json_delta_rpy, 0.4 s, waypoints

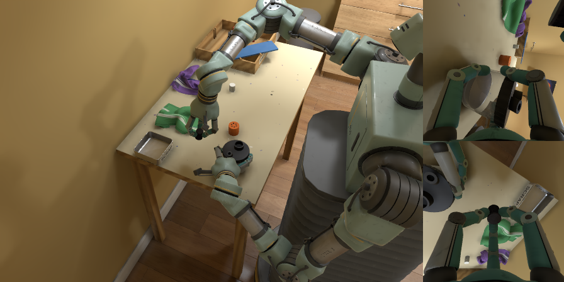R 547 -64 137, 17 5 -98, 96 -23 16, 20, tips 0 -17 146, 16 10 146, -16 9 146. L 457 -57 44, 24 -87 -42, 57 -23 79, 69, tips 0 23 145, 17 -5 143, -77 -40 141. Base. Camera 283 662 961, 20 -63 -75, -96 -28 -1

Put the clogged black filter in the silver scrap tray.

{"right": {"position": {"x": 147.0, "y": 16.8, "z": -35.0}, "rotation": {"roll": 12.2, "pitch": -6.7, "yaw": -27.2}, "grip": 0.04, "thumb": {"thumb_x": 0.0, "thumb_y": 13.7, "thumb_z": -6.3}, "index": {"index_x": -17.0, "index_y": -9.8, "index_z": -9.5}, "middle": {"middle_x": 17.2, "middle_y": -9.6, "middle_z": -9.4}}, "left": {"position": {"x": -0.5, "y": 0.3, "z": -3.7}, "rotation": {"roll": -0.2, "pitch": 0.4, "yaw": 0.0}, "grip": 0.38, "thumb": {"thumb_x": -2.0, "thumb_y": -18.0, "thumb_z": -9.0}, "index": {"index_x": -15.8, "index_y": -10.0, "index_z": -3.8}, "middle": {"middle_x": 38.9, "middle_y": 24.4, "middle_z": 7.1}}, "base": {"forward": 0.1, "left": 0.0, "turn_left": 0.0}}
